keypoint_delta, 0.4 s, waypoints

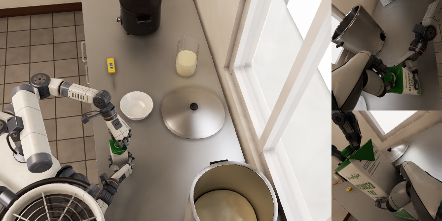R -144 1655 895, -28 25 93, 95 -5 29, 62, tips 18 9 125, 21 86 125, 4 86 125, -12 86 122, -27 85 109. L -142 1529 888, 0 100 -1, -67 0 74, 17, tips 17 -29 124, 17 -63 126, 2 -59 125, -12 -54 122, -28 -57 110. Camera 1764, 3 82 57, 100 -4 0

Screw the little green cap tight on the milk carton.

R502500500513500504484501496t499548486i500472496m499484497r500496500l500499500 L500502501510500491484500509t492463482i502527488m502512494r500500500l500500500
